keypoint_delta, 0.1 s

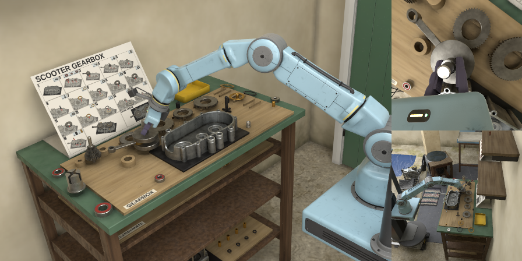R -226 755 1359, -54 84 2, 5 0 100, 24. Camera 847, -4 50 87, 100 8 0

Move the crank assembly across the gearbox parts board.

R501496500500500509499500490
